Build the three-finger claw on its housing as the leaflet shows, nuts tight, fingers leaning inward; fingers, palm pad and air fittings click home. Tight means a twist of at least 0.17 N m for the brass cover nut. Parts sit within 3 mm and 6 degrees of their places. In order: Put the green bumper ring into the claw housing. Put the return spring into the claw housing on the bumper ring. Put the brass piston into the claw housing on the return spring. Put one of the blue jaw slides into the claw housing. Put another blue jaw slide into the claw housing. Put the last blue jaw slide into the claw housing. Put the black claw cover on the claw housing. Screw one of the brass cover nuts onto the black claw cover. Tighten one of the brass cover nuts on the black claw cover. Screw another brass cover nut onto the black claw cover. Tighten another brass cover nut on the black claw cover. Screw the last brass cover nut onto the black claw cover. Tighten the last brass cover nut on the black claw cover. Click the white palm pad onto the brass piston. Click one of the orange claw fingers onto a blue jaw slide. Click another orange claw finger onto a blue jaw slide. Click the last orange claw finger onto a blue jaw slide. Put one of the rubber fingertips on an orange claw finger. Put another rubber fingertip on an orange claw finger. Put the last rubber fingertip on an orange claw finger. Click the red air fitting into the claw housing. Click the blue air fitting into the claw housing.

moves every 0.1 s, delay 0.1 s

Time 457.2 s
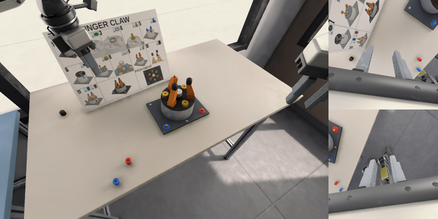C552 R575567308499600500593501464028e625526257 L442572345509599509571500430042e389525286 E500552

L443517497497493504500e483504479
L447522497497493503500e486503481
L452525497497494502500
L459528497498495502500
L466531498499496502500
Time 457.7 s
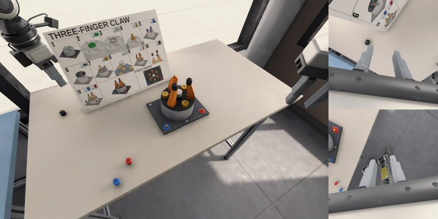C552 R575567308499600500593500464028e625526257 L414581343503600504579500439042e380528275 E500552

L472535499499497501500
L476538499498497501500
L483541499499497501500
L489541499499497501500
L494532499499498501500
